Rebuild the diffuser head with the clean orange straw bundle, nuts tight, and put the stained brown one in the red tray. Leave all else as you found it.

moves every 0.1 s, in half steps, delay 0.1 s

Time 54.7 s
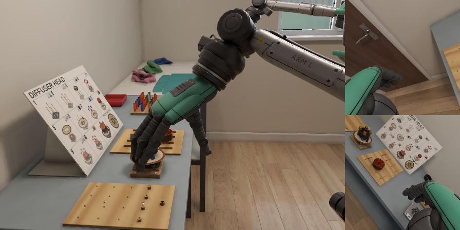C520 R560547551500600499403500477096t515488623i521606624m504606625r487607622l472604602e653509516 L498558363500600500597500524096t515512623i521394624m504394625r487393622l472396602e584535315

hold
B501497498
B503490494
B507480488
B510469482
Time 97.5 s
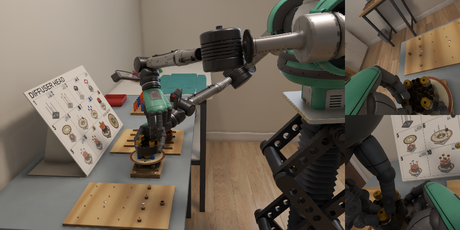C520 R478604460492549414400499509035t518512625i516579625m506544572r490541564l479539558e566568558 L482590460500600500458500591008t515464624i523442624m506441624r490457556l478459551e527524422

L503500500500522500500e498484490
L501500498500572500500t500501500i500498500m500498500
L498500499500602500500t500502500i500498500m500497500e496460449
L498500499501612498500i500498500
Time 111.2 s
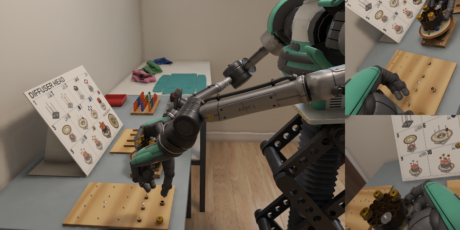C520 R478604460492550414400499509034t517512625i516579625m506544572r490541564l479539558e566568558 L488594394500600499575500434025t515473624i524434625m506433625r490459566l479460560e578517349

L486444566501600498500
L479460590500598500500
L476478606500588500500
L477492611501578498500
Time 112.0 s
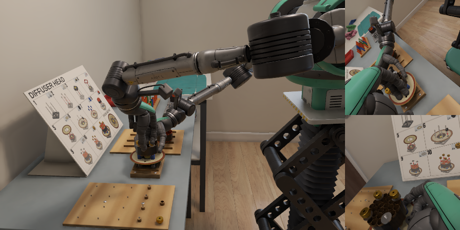C520 R478604460492550414400499509034t517512625i516579625m506544572r490541564l479539558e566568558 L479583435500600500461500408025t515473624i524434625m506433625r490459566l479460560e538516380

L477500608500564500500e436516645
L476500606500562500500
L479504590499552502500
L487516562499536502500
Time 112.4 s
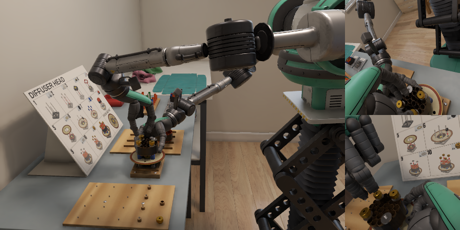C520 R478604460492549413400499509034t517512625i516579625m506544572r490541564l479539558e566567558 L474584456500600500426500433025t515473624i524434625m506433625r490459566l479460560e527521411

L492516535499520502500
L495510512
L497502500500502500500
hold
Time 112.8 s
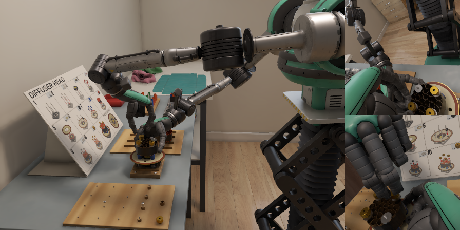C520 R478604460492550414400499509034t517512625i516579625m506544572r490541564l479539558e566568558 L473586460500600500420500440025t515473624i524434625m507433625r490459566l479460560e527524423

hold
hold
hold
hold
L500508500
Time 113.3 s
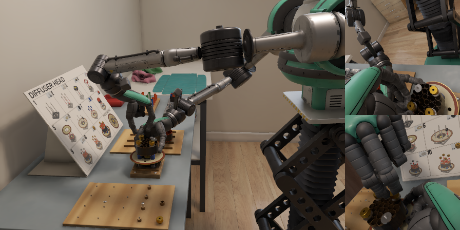C520 R478604460492549414400499509034t517512625i516579625m506544572r490541564l479539558e566568558 L473586460500600500420500440025t515473624i524434625m506433625r490459566l479460560e527524423

L500514500
L499518502
L499516502
L500516500
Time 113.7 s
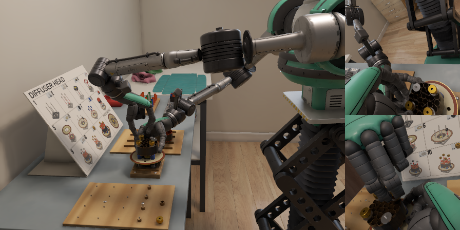C520 R478604460492550414400499509034t517512625i516579625m506544572r490541564l479539558e566568558 L473588461500600500420500440025t515473624i524434625m506433625r490459566l479460560e527525425

L500516500t500497500i500502500m500502500
Lt500495500i500504500m500504500
Lt500495500i500504500
L498500499t500495500i500504500m500504500
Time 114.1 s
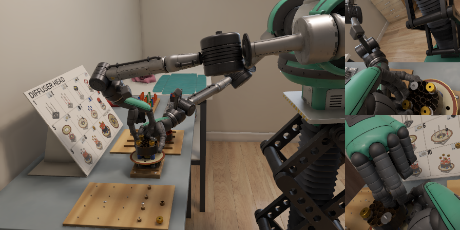C520 R478604460492550414400499509034t517512625i516579625m506544572r490541564l479539558e566568558 L473591461500600500420500440019t515470624i524436625m506436625r490459566l479460560e528527427

Lt500495500i500504500m500504500
Li500504500m500504500
Lt500499499i499500500m500499500
Lt501495498i499501499m500500499r500500499l500500499
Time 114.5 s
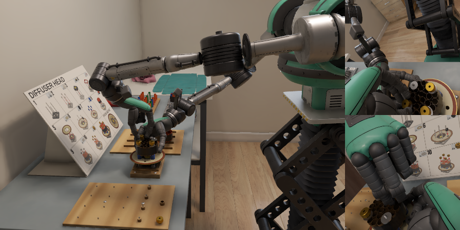C520 R478604460492550414400499509034t517512625i516579625m506544572r490541564l479539558e566568558 L473591461500600500420500440012t515467625i524441625m506440625r490459566l479460560e528527427

Lt501490497i499502499m500502499r500500497l500500497
Lt501486495i500505498m499505498
Lr500500497
Lt501487496i499505499m500504499r500500497l501499498
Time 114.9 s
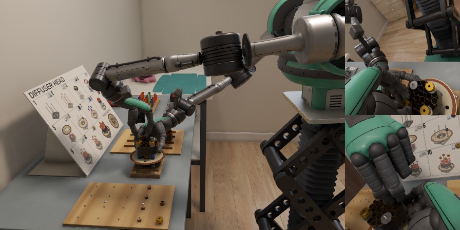C520 R478604460492550414400499509034t517512625i516579625m506544572r490541564l479539558e566568558 L473591460500600500420500440009t515465624i523442624m506441624r490459563l479460557e528527427

Li499504499l501499498
Lr500500497l501499498
L499500502500484500500m500504498r500500497l500500498
L499502502500460500500t502487496l500500498
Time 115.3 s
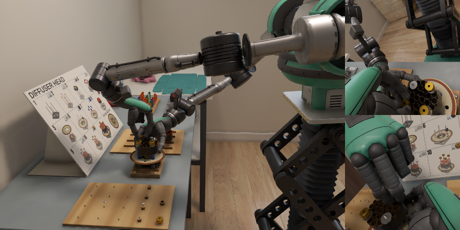C520 R478604460492550414400499509034t517512625i516579625m506544572r490541564l479539558e566568558 L473591461500600500420500439008t515465624i523442624m506441624r490459560l479459555e527527424

L500500500500442500500r500499497l500500498e500476385
L501500498502434501500
L500500500502418501500t503488496l500499498
L500500500502398501500e531468380
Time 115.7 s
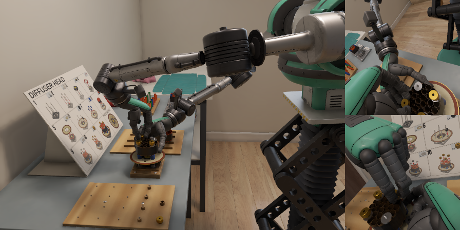C520 R478604460492550414400499509034t518512625i516579625m506544572r490541564l479539558e566568558 L473591460500600499446499416008t514464624i523442625m507441624r490459557l479459553e528523407

L500500500502390501500r499499499
L500500500503392500500
L499500502503408500500i499506498r499499499e521438460
L499498502502428501500
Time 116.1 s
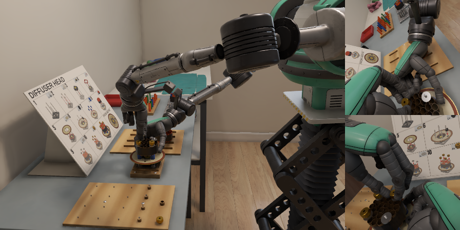C520 R478604460492550414400499509034t517512625i516579625m506544572r490541564l479539558e566567558 L473591460500600499517499401008t514464623i524441625m507441624r490458556l478458551e534516386

L497498503502440501500
L497500503502442501500
L497498500500446500500
L498498499500454500500e498426561
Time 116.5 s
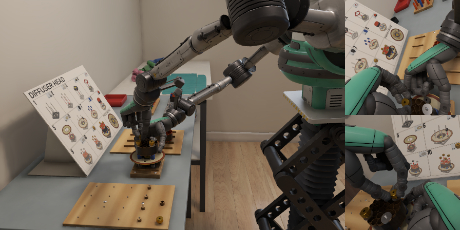C520 R478604460492550414400499509034t517512625i516579625m506544572r490541564l479539558e566567558 L473591461500600500564500423008t515464623i524441625m506441624r490458556l478458551e535494392

L497500500500460500500e501464533
L499500502501462498500e501500498
L497498500500462500500e498524480
L497500500500462500500e498534475
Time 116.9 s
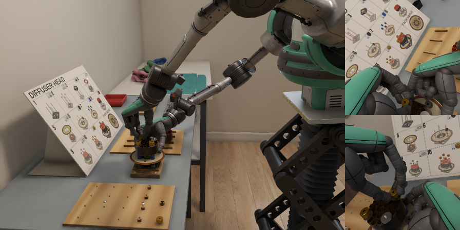C520 R478604460492549414400499509034t518512625i516579625m506544572r490541564l479539558e566568558 L473591461500600500583500444008t515464623i524441625m506441624r490458556l478458551e535492394

L497500500500458500500e497540476
Re503500500 L499502502500432500500t504489497i498506498r500499500e490568481
L497500500500402500500e482570506
L497500500500384500500
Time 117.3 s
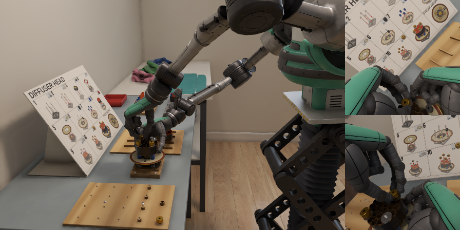C520 R478604460492550414400499509034t517513625i516580626m506544572r490541564l479539558e566568558 L473591461500600500598500482008t515464624i524441625m506441624r490457556l478458551e533504391

L499500502497382500500
L499500502497382500500e473524595
L497502500497380500500t501488496
L498502499500380500500e484534599
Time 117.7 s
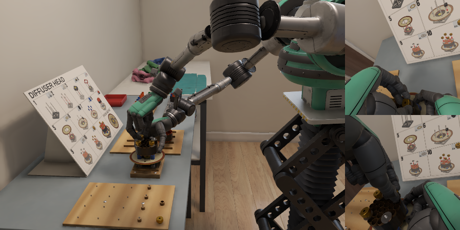C520 R478604460492549413400499509034t517513625i516580626m506544572r490541564l479539558e566568558 L473591461500600500585500552008t517465624i523441625m506442624r490457556l478458551e528509403

L500502500500382500500
L500500500498382499500
L500500500498384499500
L501502498500402500500
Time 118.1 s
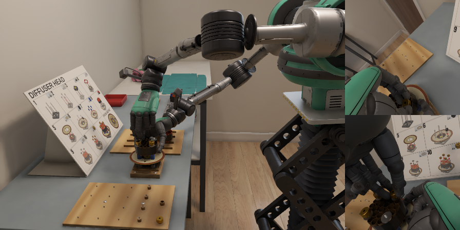C520 R478604460492549413400499509034t518513625i516580626m506544572r490541564l479539558e566568558 L473591461499600500517500599008t516465624i523442625m506442624r490457556l478458551e526517422

L501500498500422500500
L500500500500434500500
L501500498500450500500t501493498i500503499m500501500
Lt500499500i500501500m500500501
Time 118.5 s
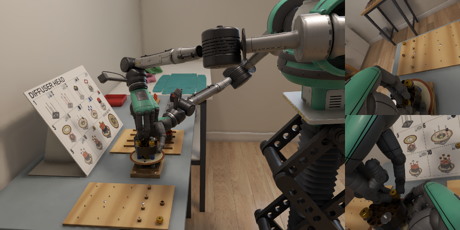C520 R478604460492549414400499509034t518512625i516579625m506544572r490541564l479539558e566568558 L473591461500600500457500590008t516465624i523442625m506442624r490457556l478458551e529525438

L501502498500514500500t500501500i500499500m500499500
L498502499500550500500t500501500i500498500m500498500
L498500499500576500500t500501500i500497500m500497500
L498500499501596498500t500502500i500497500m500496500
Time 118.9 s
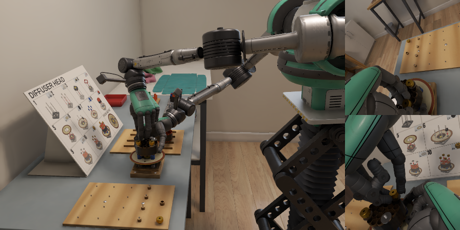C520 R478604460492549413400499509034t518512625i516579625m506544572r490541564l479539558e566568558 L473591461500600499461501592012t516468625i523441625m506441624r490457556l478458551e529525436

L500500500501610498500t500502499m500498500
L500500500501616498500
L500500500500616500500t500502500i500499500m500499500r500501501l500501501
L500500500500618500500
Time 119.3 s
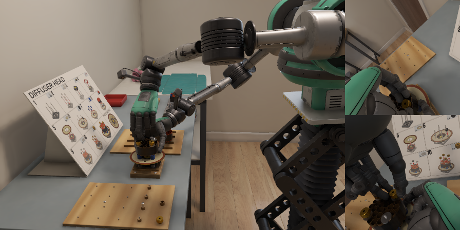C520 R478604460492549414400499509034t518512625i516579625m506544572r490541564l479539558e566568558 L473591461500600500533500594016t516470624i523438625m506439624r490457556l478458551e526518417

L502502501501618498500t499501500i500499500r500500503l500501503
L502500501501618498500i500499500m500498501r500501504l500501503e524476403
L500500500501618498500t499500500i500499500r500501503
L500500500501618498500r500503504l501502503e533482418
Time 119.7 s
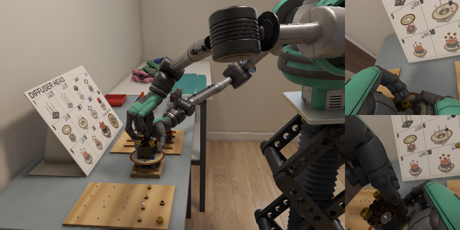C520 R478604460492550414400499509034t518512625i516579625m506544572r490541564l479539558e566567558 L473591461500600500596500528019t515471624i523437625m506437624r490458560l478460554e531512393

L501502498501616498500i500499500r500502504l501502503
L500498500502600501500l501501503
L498498499503580500500
L497500500503568500500r500500502l501500501
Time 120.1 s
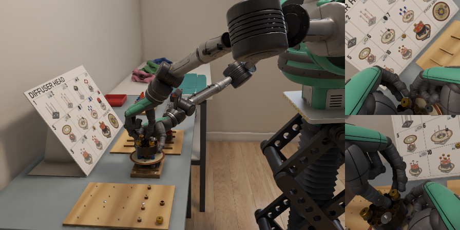C520 R478604460492550414400499509034t517512625i516579625m506544572r490541564l479539558e566567558 L473591461500600499588500453020t515471624i523436625m506436625r490461564l479462558e536510382

L496500499503564500500i500500501l500500501
L496500499502562501500r500499501
L496498502500564500500m500499500r500499501l500499501e502550494
L499500502500564500500e501574498
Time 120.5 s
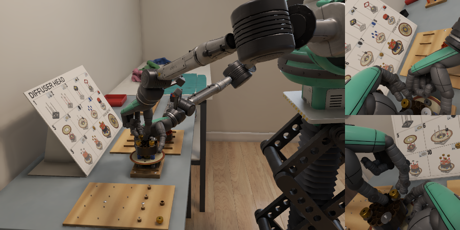C520 R478604460492550414400499509034t518512625i516579625m506544572r490541564l479539558e566567558 L473591461500600500563500422021t515471624i523435626m506436625r490461565l478462559e537512381

L500502500500574500500e496588515
L498502499500590500500e486578541
L500502500500604500500
L499500502500614500500
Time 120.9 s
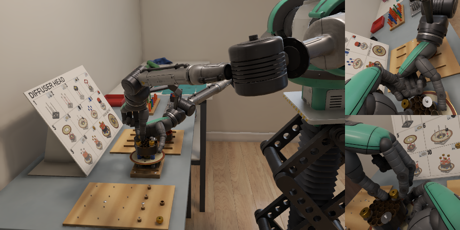C520 R478604460492550414400499509034t518512625i516579625m506544572r490541564l479539558e566568558 L473591460500600499515499401021t515471624i523435626m506435625r490460566l479461559e536527384

L500500503500610500500t500495500i500506500m500504501
L500498503500592500500
L499498502499574502500t500495500i500506499m500505500
L498498499496566502500t500498499i500502499m500501499
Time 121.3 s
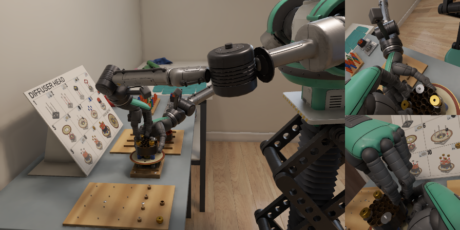C520 R478604460492550414400499509034t517512625i516579625m506544572r490541564l479539558e566568558 L473591461500600501439501420014t515469625i523440626m506438626r490460566l479461559e528531411

L497498500496548502500t500494498i500503499m500502499r500500499l500500499
L499498502496524502500t500489496i499504498m500503498r500500497l501500497
Lt500486495i499506498m499505497
Lt500487496m499504498r500500497
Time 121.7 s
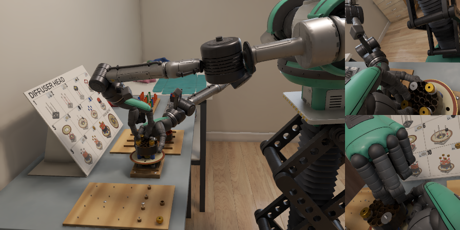C520 R478604461492549413400499509034t518512625i516579625m506544572r490541564l479539558e566568558 L473591461501600501420501440010t516467624i523444625m506440625r490460565l479461558e528530424

Lr500500497l501500498
Lm500504499l501500498
L496498502499484502500t500488496r500500497l500500498
L496498502499460502500r500500497l500500498e499498421
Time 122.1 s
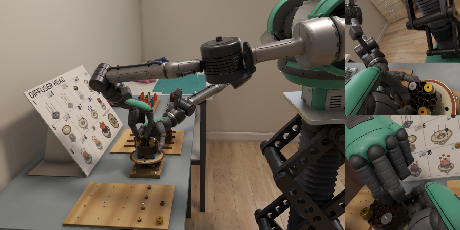C520 R478604461492550414400499509034t517512625i516579625m506544572r490541564l479539558e566568558 L473591461501600501420501439007t516466624i523446624m506441624r490460561l479461555e528530422

L497496500499442502500t500488496m500505498l500500498
L498496499499434502500i499504499r500499497l500499498
L497498500500416500500
L496498502502398501500l500499499e534498379
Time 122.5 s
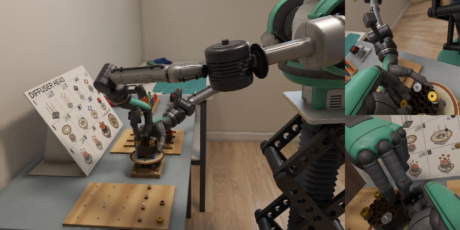C520 R478604460492550414400499509034t518512625i516579625m506544572r490541564l479539558e566568558 L473591461500600499446499416007t516465623i523445624m506441624r490460558l479461553e529530406

L496496502502392501500
L497498500502396501500i499505498r500499499l500499499
L496498502502404501500
L496498502502414501500e518462460
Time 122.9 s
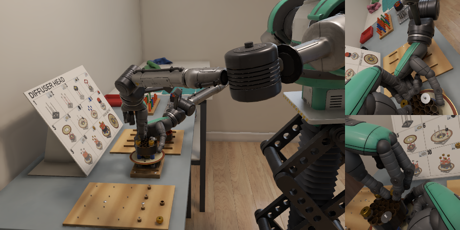C520 R478604460492550414400499509034t518513625i516580626m506544572r490541564l479539558e566567558 L473591461500600499524499403007t516464623i523445625m506440625r490459557l478459552e538527382

L497498500502422501500r499499499l500499499
L497498500502424501500
L497500500500422500500
L496498499500420500500
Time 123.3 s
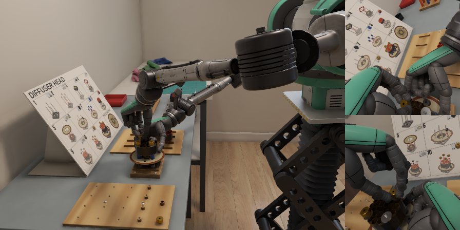C520 R478604460492550414400499509034t518513625i516580626m506544572r490541564l479539558e566567558 L473591461500600500572500431007t516464623i523445624m506440625r490458556l478458551e539521379

L496498499500414500500
L496498499500400500500
L496500499500386500500
L497500500499380502500e464518580
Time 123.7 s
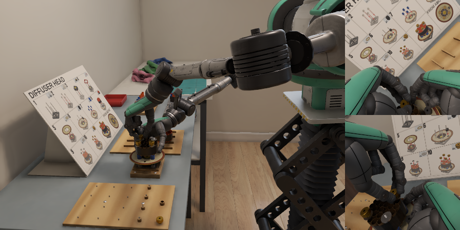C520 R478604460492549413400499509034t518513625i516580626m506544572r490541564l479539558e566567558 L473591461500600500599500490007t516464623i523445624m506440625r490458556l478458550e535525386

L498500499497380500500
L500498497497382500500
L500498497498382499500e479522605
L501498498500382500500
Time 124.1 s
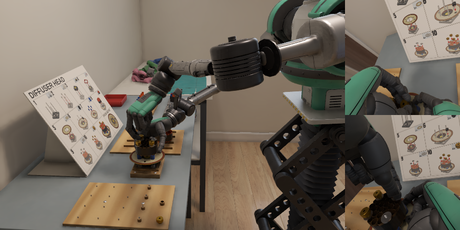C520 R478604460492549413400499509034t518512625i516579626m506544572r490541564l479539558e566568558 L472591461500600500573500568007t516464623i523445624m506440625r490458556l478458550e529529405

L503498497499382502500
L503500497497382500500e501512608
L503500500498394499500t499490497m500507497r500499500e504492600
L503498500500418500500e504480579
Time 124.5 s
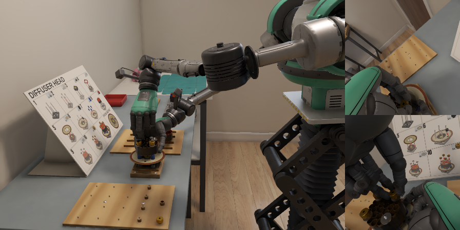C520 R478604460492549414400499509035t517511625i516578625m506544572r490541564l479539558e566568558 L472591461500600500498500600007t516464623i523445624m506440625r490458556l478458550e528532427

L503498500500436500500
L501498498500444500500e513486566
L502498501500452500500t499492498i499503499m500505498
Rt498495500i499510500 Lt500497500i500501500m500501500
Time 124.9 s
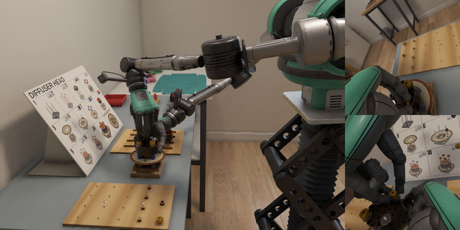C520 R478604460491550414400499509035t517511625i516578625m506544572r490541564l479539558e566568558 L473591461500600499457501590007t516465624i523445624m506441624r490457556l478458550e530529438

Rt498502500i499500500 L500500503502504501500t500500499i500499500m500499500
L497500500502538501500t500501500i500499500m500498500
Rt498496500i499507500 L498500499501564498500t500501500i500498500m500497500
L498500499501584498500t500502500i500498500m500497500
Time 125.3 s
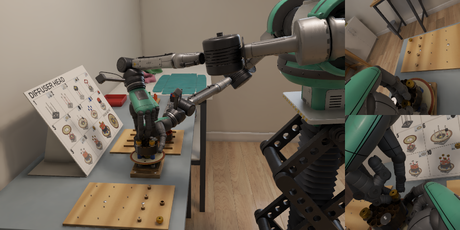C520 R478604460492550414400499509036t518511625i516580626m506544572r490541564l479539558e566568558 L473591461500600499462500592011t517467624i524442625m507439625r490457556l478458550e529529434

Rt497503500i499497500 L498500499501600498500t500503499i500498499e483476405
Rt497497500i499504500 L498500499500612500500
L500502497500618500500t499502500i500496500m500499500r500502502l500501502
L501502498501618498500i500496501r500503504l500501503e505468397
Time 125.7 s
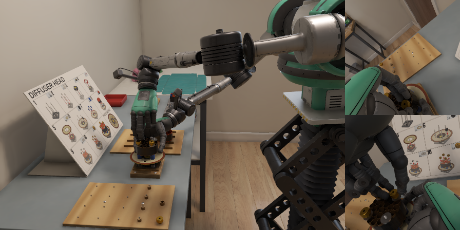C520 R478604460492550414400499509039t518510625i516583626m506544572r490541564l479539558e566568558 L472591461500600500523500597016t517469623i524441624m507437625r490457556l478458550e527525419

L500500500501618498500t499501501i500496501m500499500l501502506
L500498500501618498500r500501506e521470400
L500500500500618500500r500499504
L500500500500616500500r500499503l501501502e532480412
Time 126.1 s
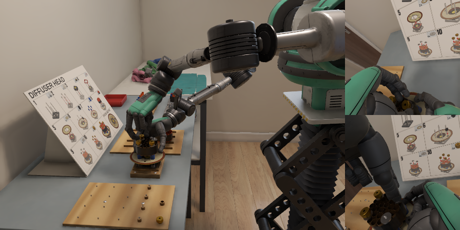C520 R478604460492550414400499509041t518508625i516585626m506544572r490541564l479539558e566568558 L472591461500600500593500538020t516471624i524436625m507436625r490460562l478460556e531518393

L500500500501616498500r500500502l500500502
L500498500501610498500r500500502e530486439
L498498499503594500500r500500502l500500502e520480464
L497500500503578500500r500500502
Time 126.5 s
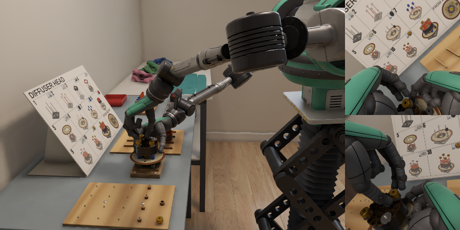C520 R478604460492550414400499509041t518508625i516586626m506544572r490541564l479539558e566568558 L473591461500600498591499459020t516471624i524436625m507435625r490459565l478460558e537514381

L494498500503568500500i500499500
L494498500503566500500
L497498500502566501500
L499500502502568501500e500558503
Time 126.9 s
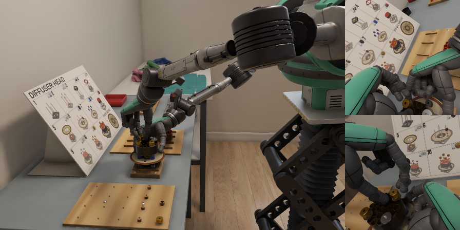C520 R478604460492550414400499509041t518508625i516586626m506544572r490541564l479539558e566568558 L473591461500600499565499424021t516471624i524435625m507435625r490460566l478461559e537515380

L499500502500576500500e500584516
L498502499498590499500e488580542
L498502499498604499500
L499502502500612500500
